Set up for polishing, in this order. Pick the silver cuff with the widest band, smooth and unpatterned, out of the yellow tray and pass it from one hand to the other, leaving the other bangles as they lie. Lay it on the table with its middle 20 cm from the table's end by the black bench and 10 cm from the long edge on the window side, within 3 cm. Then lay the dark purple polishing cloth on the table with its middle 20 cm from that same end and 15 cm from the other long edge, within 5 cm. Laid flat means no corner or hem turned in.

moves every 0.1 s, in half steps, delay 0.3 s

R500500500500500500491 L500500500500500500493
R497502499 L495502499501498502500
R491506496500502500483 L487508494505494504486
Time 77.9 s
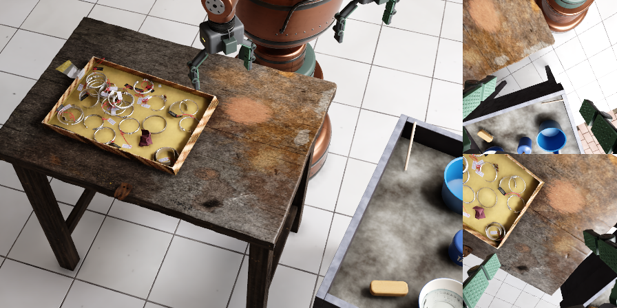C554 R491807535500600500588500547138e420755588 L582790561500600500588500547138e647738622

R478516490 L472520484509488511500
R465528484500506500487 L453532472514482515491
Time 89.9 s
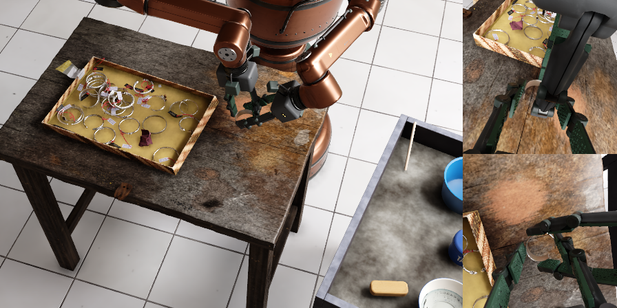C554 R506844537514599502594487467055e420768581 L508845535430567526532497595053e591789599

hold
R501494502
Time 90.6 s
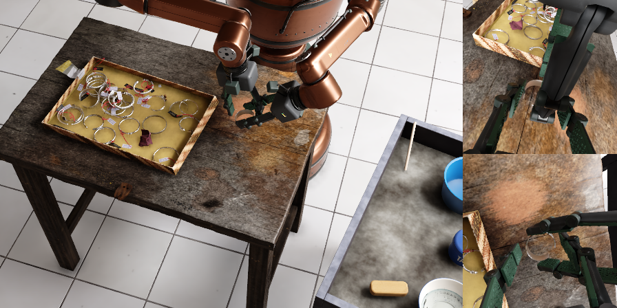C554 R506843537514599502594487467070e420768581 L508845535431567526533497595053e591789599

R438398514500502500494 L518504550500518504500
R422414517500508500500 L531508582501530506500
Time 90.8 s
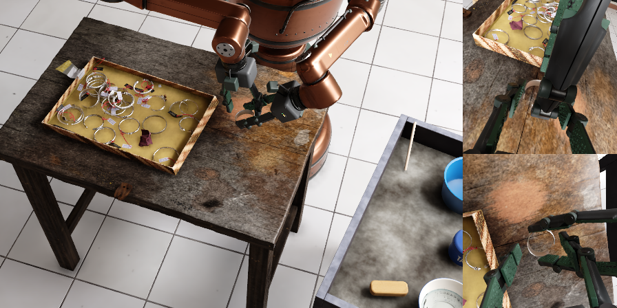C554 R505838537514599502594487467070e420766582 L508845535430567526533497595053e591789599

R412444516501518502490e513372609 L540512609503542510500e586522499
R406476508502530503500e514404592 L547516628503548510500
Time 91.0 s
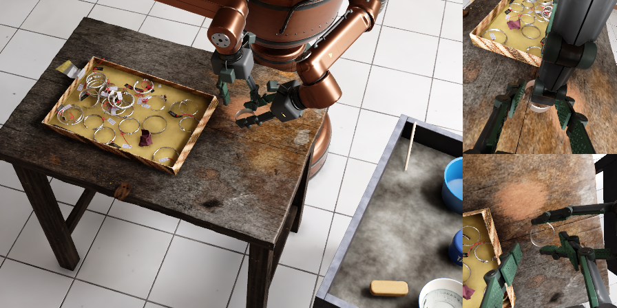C554 R502830537514599502594487467070e420759586 L509845537431567528535497594053e592789599

R405502502503540505493e515432571 L549518634506552510500
R405520494504546507500 L549516639506554510500
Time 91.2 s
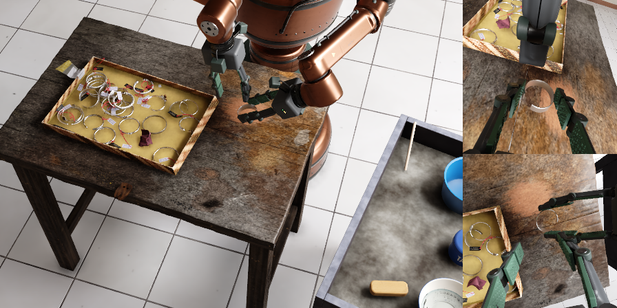C554 R496823538515599502593487465063e420747594 L511846543432566533542497591053e598790598

R407528493502548508492 L547520635506552510500
R407532493502550508500 L546526626505550509500
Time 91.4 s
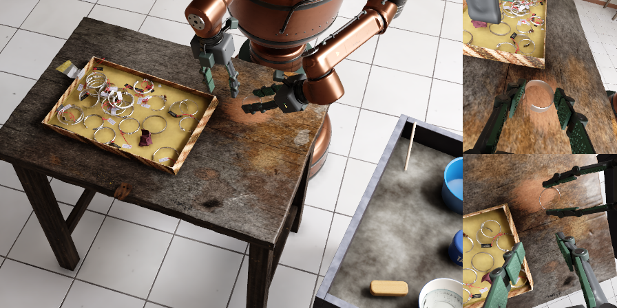C554 R489822539514599501590488458058e421738602 L514847552435564541552498585053e605792598

R407532493502550508492 L537540604504540507500
R407532493502550508500 L526556571503530505500
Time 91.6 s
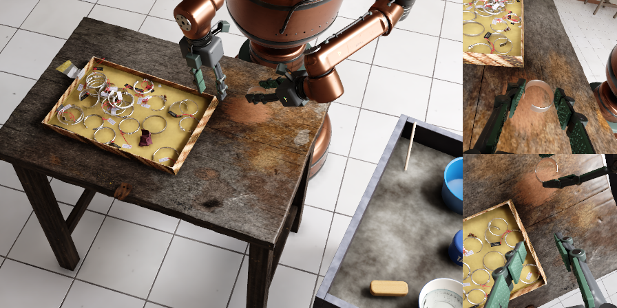C554 R482823538513599500584489447052e422734607 L518848563440561551564498577053e611794599

R409532492502550508493 L515564540
R409532492502550508500 L507562519
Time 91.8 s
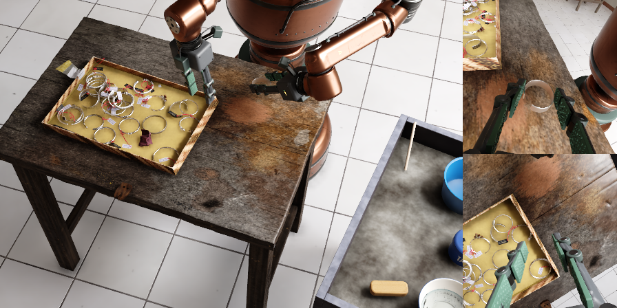C554 R475826538511599500577491437046e423731610 L521850572445560559573499568053e615797600

R406532492502552508493 L502550508
R406532492502550508500 L500534504
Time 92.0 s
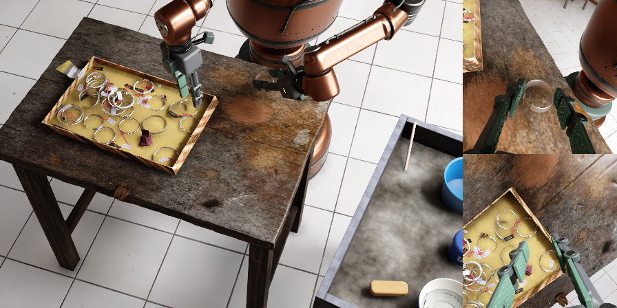C554 R468828537509600499568493427041e425728612 L524855578449558564578500562053e617800601

R407532493502550508493 L501520502500500500500
R409532492502550508500
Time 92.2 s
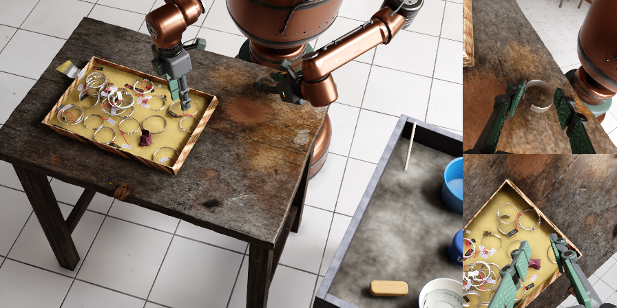C554 R462830537508600499560494420037e426727613 L524859579450558565579500561053e616804601

R410532491502550508497
R413530492502548508500
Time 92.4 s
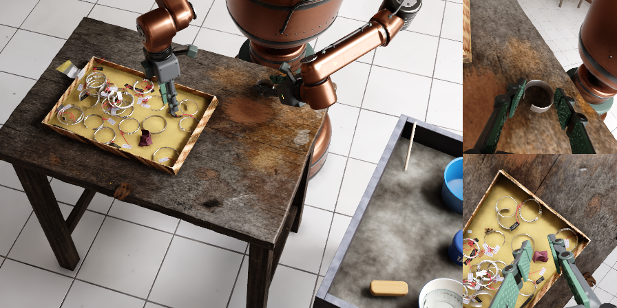C554 R453833536506600499546496411030e427726613 L524862579451558565580500561053e616806602

R423528493501542506500
R441520496500532504500
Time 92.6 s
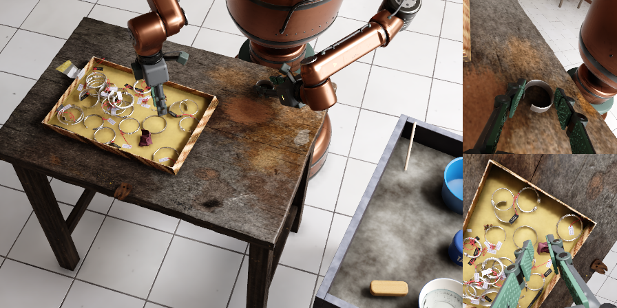C554 R446836535504600499534498406025e427726612 L524863579450557565580500561053e615806602

R461514498500522504500
hold
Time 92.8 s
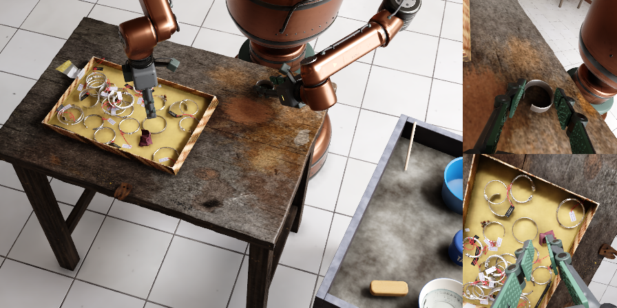C554 R440838534502600500522499402024e427726611 L524863579450557565580500561053e615806602

hold
hold
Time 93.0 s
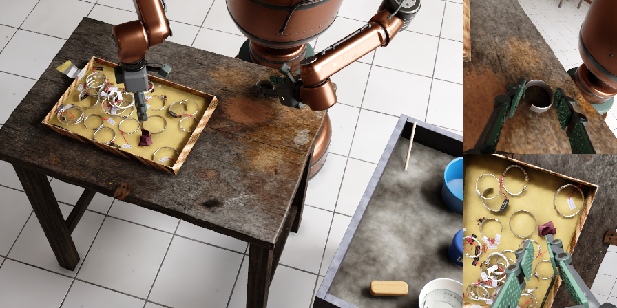C554 R435840534501600500513500401024e427726610 L524863579450557565580500561053e615806602

hold
L500500500500500500500
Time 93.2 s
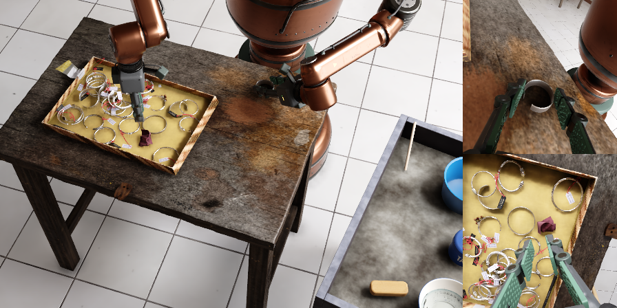C554 R433841534500600500509500400024e428726609 L524863579450557565580500561053e615806602

hold
hold
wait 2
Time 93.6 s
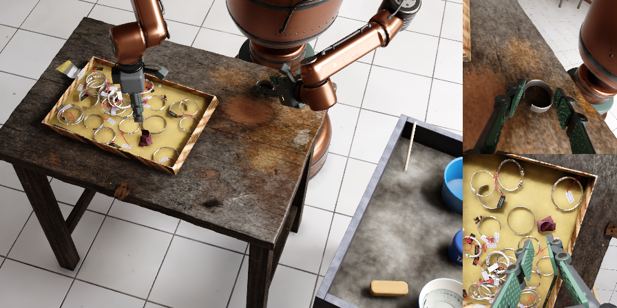C554 R433841534499600500509500400024e428726609 L524863579450557565580500561053e615806602

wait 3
R500500500 L501500502500500500510
R500512500498502501500 L501500502500500500507
R500530500498504501500 L501498502500500500517
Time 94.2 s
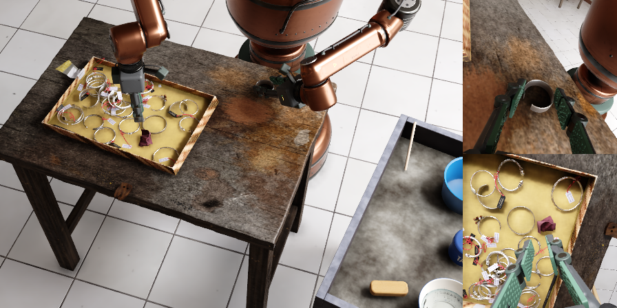C554 R433841534499600500509500400024e428726609 L524863579450557565580500561053e615806602

R500558500498510501500
R500578500500514500500
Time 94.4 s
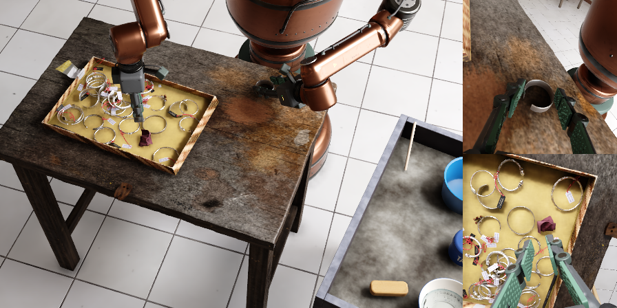C554 R433841534499600500509500400024e428726609 L524863579450557565580500561058e615806602

R500584500500512500500 L502490499
R500574500500510500500 L502476496
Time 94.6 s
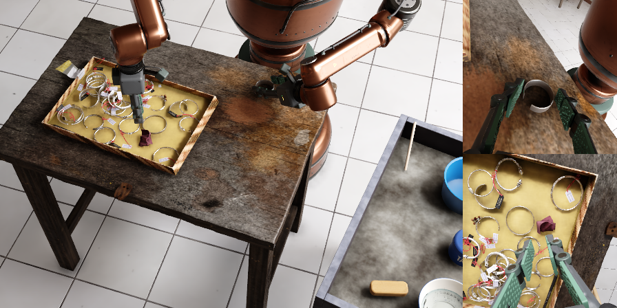C554 R433843534499600499508500400024e428727609 L524863580450557565580500561062e615806602

R500554500 L508446490
R500534500497502499476 L515418482
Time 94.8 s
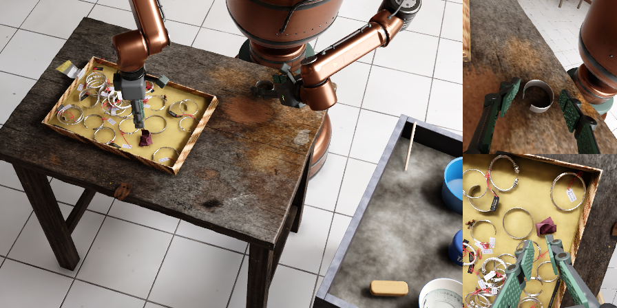C554 R433849534499600500504500400024e427728606 L524863580450557565580500561072e615806602

R500518500 L525394471
R501506502 L528384465
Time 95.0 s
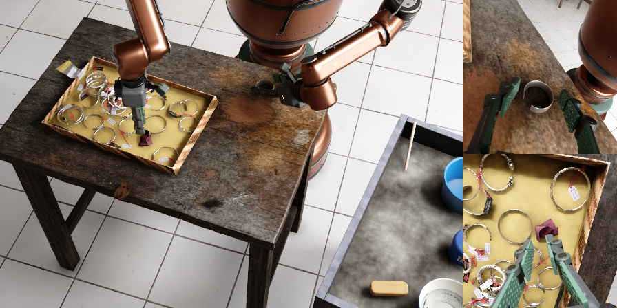C554 R433855533499600500502500400024e426731603 L524861579450557565580500561072e615806602

R501492502 L527398467e502438492
R501474502 L521420473
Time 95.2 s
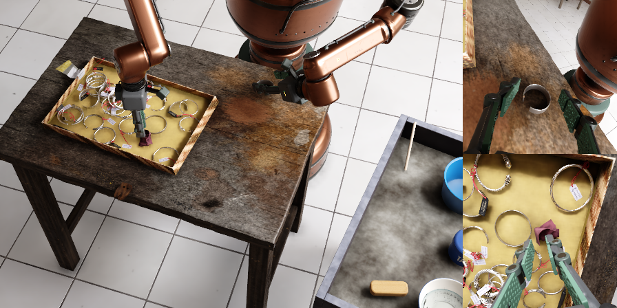C554 R433858533499600500502500400021e425733602 L525855578450557565579500561072e616803601

R501444502 L514452484
R501414502
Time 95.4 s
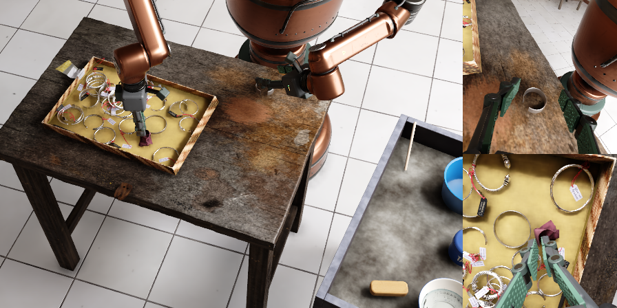C554 R433859533499600499502499400005e425733601 L527846575450558565579500561072e617799600

R500386500
R501372502
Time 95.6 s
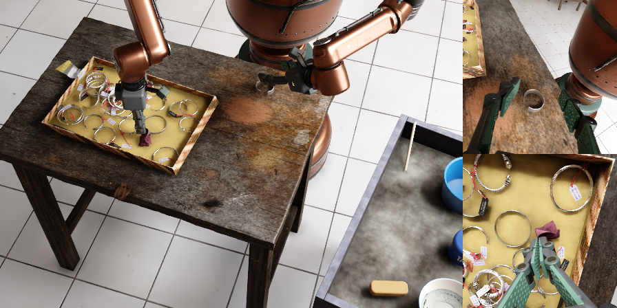C554 R433857533499600499502499400001e425733602 L529840573450558565579500561072e617794600

R501382502
R501404502
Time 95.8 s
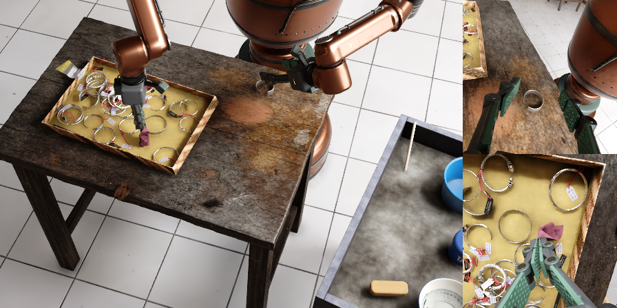C554 R433850534499600499502499400001e426730604 L530838572451557565580500561072e617792600

R501438502
hold
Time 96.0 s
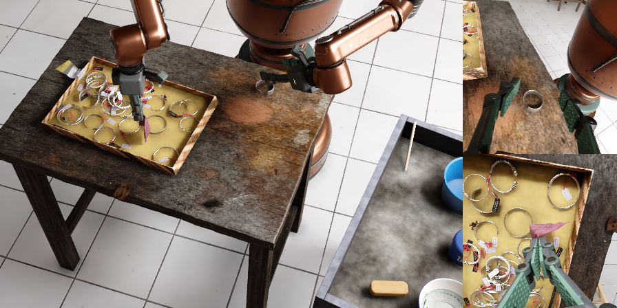C554 R433841533499600498502498400001e428726608 L530838572450557565580500561072e617792600

hold
hold
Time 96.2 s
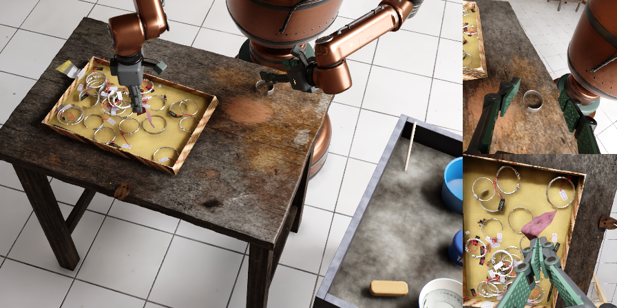C554 R433833534499600498502498400001e429723612 L530838572450557565580500561072e617792599

hold
hold
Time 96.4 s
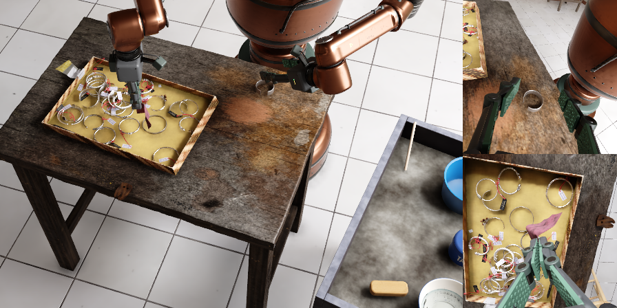C554 R433831534499600499502499400001e430722614 L530838572450557565580500561072e617792599

hold
hold
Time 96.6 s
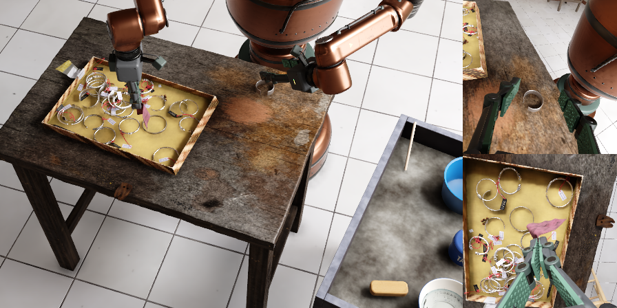C554 R433830534499600499502499400001e430722614 L530838572451557565580500561072e617792599

R519502500503496501500
R540504501503488501500
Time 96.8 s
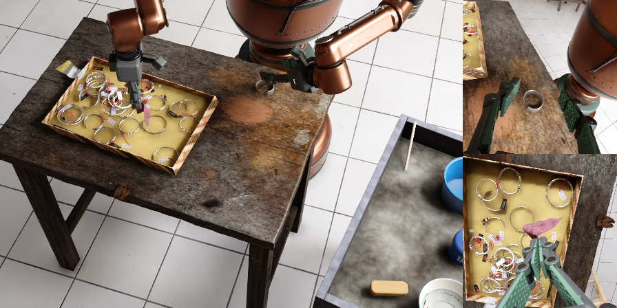C554 R433830534499600499502499400001e429722614 L530838572450557565580500561072e617792600

R580508501504476502500
R611510503505464504500
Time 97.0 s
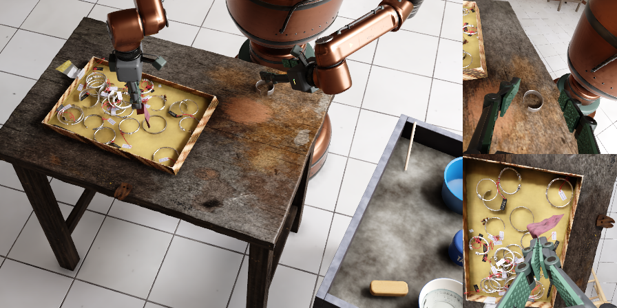C554 R433831534499600499502499400001e430722614 L530838572450557565580500561072e617792600

R638512503507456503500
R649514503508452505500
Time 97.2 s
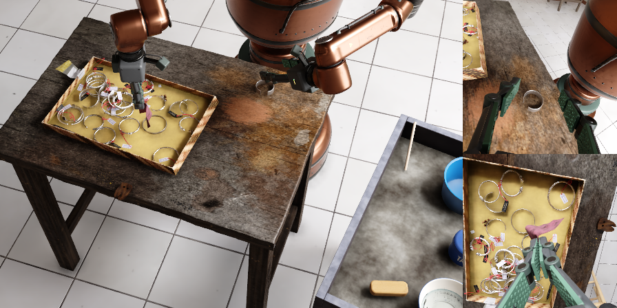C554 R436831534499600500505500400001e429723613 L530838572451557565580500561072e617792600

R654516503508452502500
R651516502508452502500
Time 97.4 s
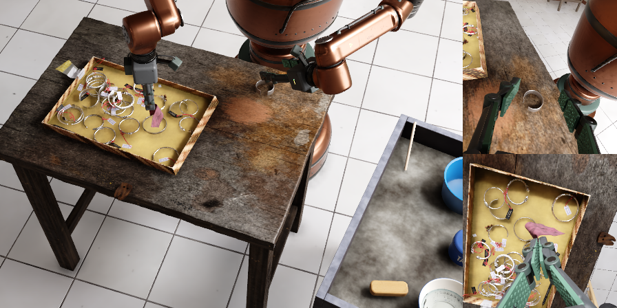C554 R444832534498600501514501401001e429724611 L530838572451557565580500561072e617792600

R632514502507458500500
R611512503505464501500
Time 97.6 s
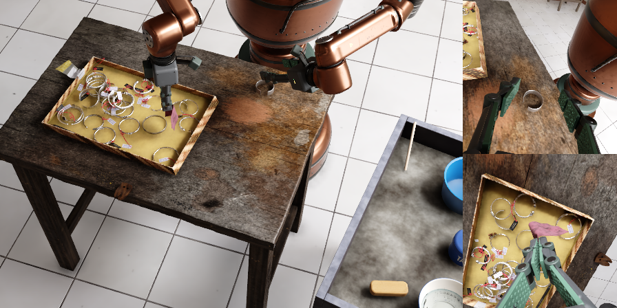C554 R456833534496600503527504404001e429726608 L530838572451557565580500561072e617792600

R590510502504470500500
R580510501504474500500e458702415
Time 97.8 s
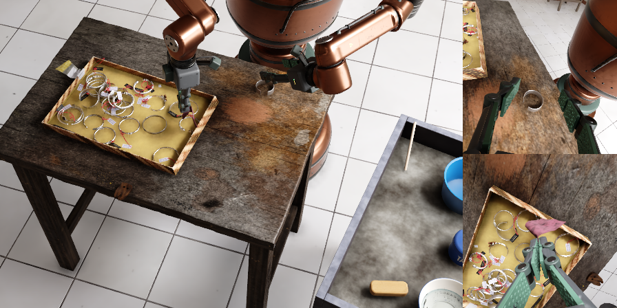C554 R468834534495600505539507408001e427732602 L530838572451557565580500561072e617792599

R580516493505474501500e482730401
R582524485507474503500e518722391
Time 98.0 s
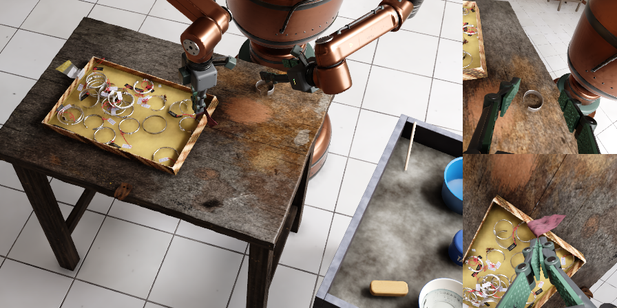C554 R476835534493600506547508412001e424740595 L530838572451557565580500561072e617792600

R572540468509478506500e547672397
R551554453512484509500e563610410
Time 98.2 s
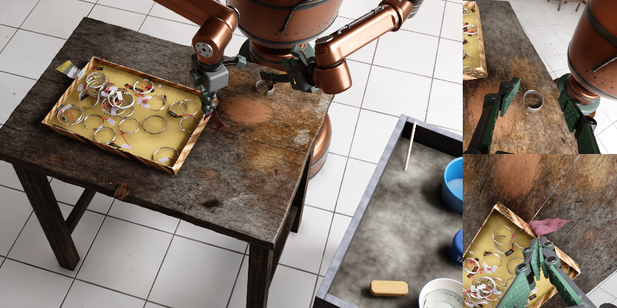C554 R482836534493600507553509416001e420753589 L530838572451557565580500561072e617792600

R526562435514492512500e569564421
R509562422516496514500e570538430
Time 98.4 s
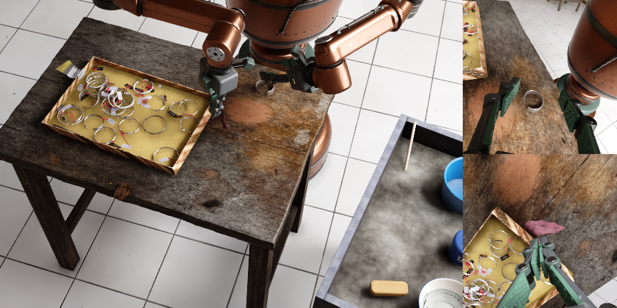C554 R486837534493599508557510419001e419771582 L529838572451557565580500561072e617792599

R499560414516498514500e573526432
R498556408516500514500e577518434
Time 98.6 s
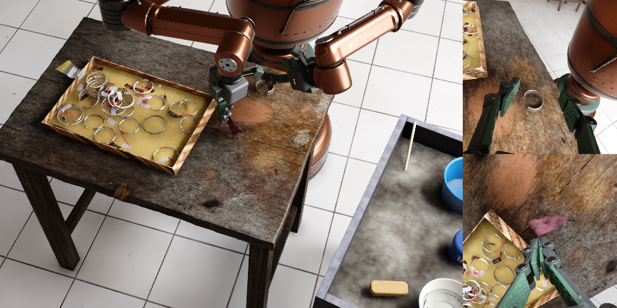C554 R492842529489599511561515423001e424783574 L530838572450557565580500561072e617792599

R495552407516500514500e583510436
R493552408516500514500e588506437
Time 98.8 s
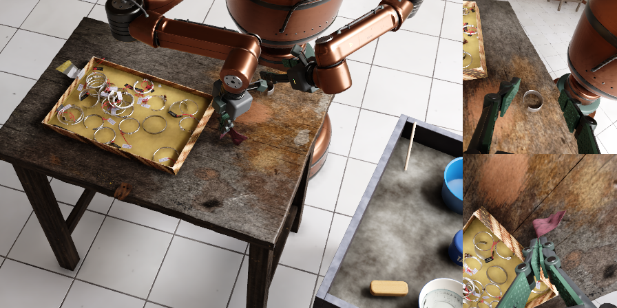C554 R492847523486598515561521424001e429786568 L530838572451557565580500561072e617792600

R493548408516500514500e593500441
R494546410513500513500e597496444
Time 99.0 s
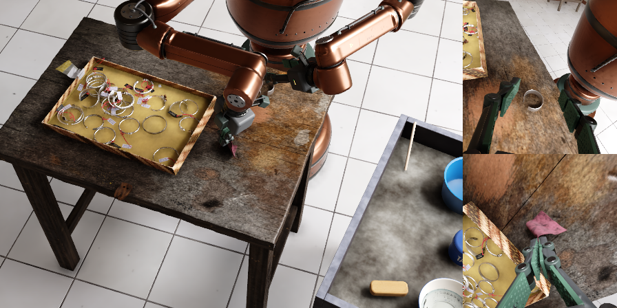C554 R492851516482596520561527425001e435788563 L530838572450557565580500561072e617792599

R493536411509500511500e597494448
R492528414505498509500e592500456
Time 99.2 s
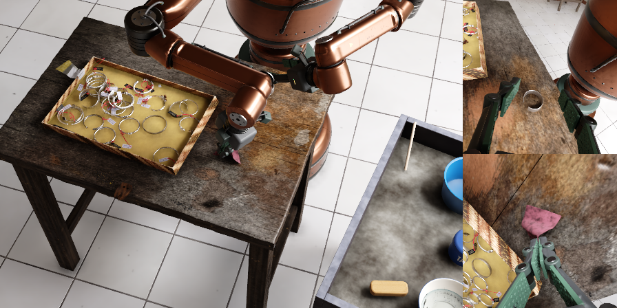C554 R492855509479594525560533427001e442789558 L530838572451557565580500561072e617792599

R492518425
R494510440499498503513
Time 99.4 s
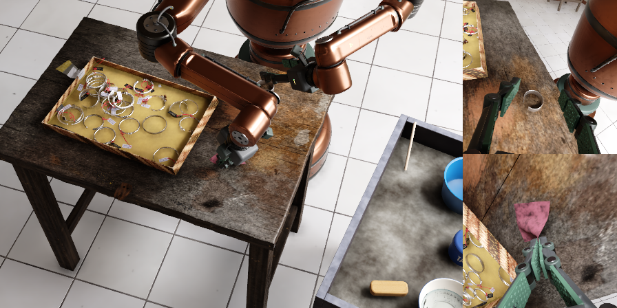C554 R492859502476592529558538428001e449789553 L530838572451557565580500561072e617792599

R494504464498500501500
R496500481
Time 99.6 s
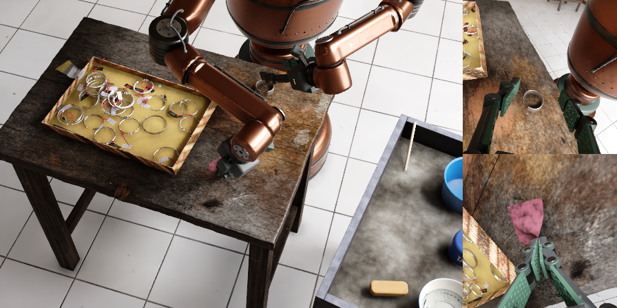C554 R491861496473591531558541429001e457789549 L530838572451557565580500561072e617792599

R497496488
R500492484500500500509
